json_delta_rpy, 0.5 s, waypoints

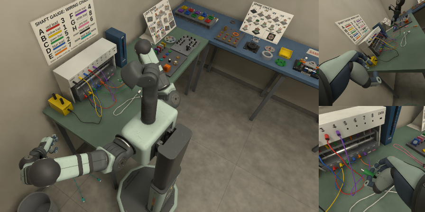R 488 -272 1049, 38 63 -68, 62 -71 -32, 2, tips 14 28 90, 16 48 91, 6 38 53, -8 36 47. L 394 302 1101, 5 -41 -91, -67 66 -34, 14, tips 14 -21 90, 14 -58 91, 6 -37 62, -8 -34 55. Base. Camera -255 452 2106, 31 -54 -79, -81 -59 8

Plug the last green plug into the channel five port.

{"right": {"position": {"x": 79.3, "y": -16.7, "z": 31.2}, "rotation": {"roll": 7.9, "pitch": 16.2, "yaw": -23.2}, "grip": 0.00, "thumb": {"thumb_x": 2.4, "thumb_y": 15.5, "thumb_z": -8.0}, "index": {"index_x": 1.3, "index_y": -14.1, "index_z": -9.1}, "middle": {"middle_x": 0.0, "middle_y": 0.1, "middle_z": 0.0}, "ring": {"ring_x": 0.0, "ring_y": -0.4, "ring_z": 0.4}}, "left": {"position": {"x": -0.3, "y": -0.2, "z": 0.3}, "thumb": {"thumb_x": 0.1, "thumb_y": -0.1, "thumb_z": 0.1}, "index": {"index_x": 0.1, "index_y": -0.7, "index_z": -0.1}, "middle": {"middle_x": 0.0, "middle_y": 0.6, "middle_z": -0.3}, "ring": {"ring_x": -0.3, "ring_y": 0.0, "ring_z": 0.2}}, "base": {"forward": -0.1, "left": 0.0, "turn_left": 0.0}}
